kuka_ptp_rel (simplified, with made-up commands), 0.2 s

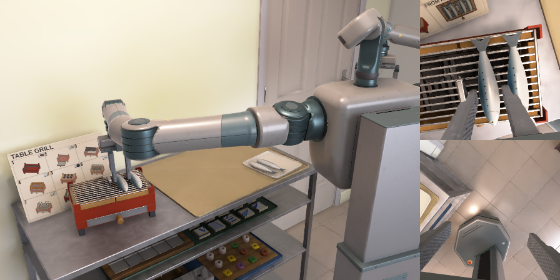R joints 121 67 -90 132 -62 102 -72, 394 -329 369, 0 0 -100, -64 -77 0, 128. L joints 102 89 -106 89 -90 86 6, 446 704 158, 0 0 -100, 11 -99 0, 41. Torso joints 788. Base. Camera -904 812 873, 87 -29 -40, -32 -95 -1

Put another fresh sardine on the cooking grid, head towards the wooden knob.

R: PTP_REL {A1 -0.04, A2 -0.02, A3 -0.03, A4 -0.08, A5 -0.04, A6 0.00, A7 -0.06}
L: PTP_REL {A1 0.65, A2 -2.12, A3 1.94, A4 3.46, A5 0.51, A6 2.49, A7 1.32}
